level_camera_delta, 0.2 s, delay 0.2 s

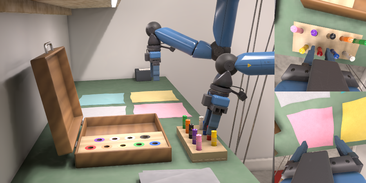R 74 288 1592, 0 100 0, -8 0 100, 94. L 226 381 1066, -26 97 -2, -7 0 100, 37. Base. Camera 449, -1 22 98, 100 4 0

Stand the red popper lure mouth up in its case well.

R500500500 L500500500500500500492 B500500500
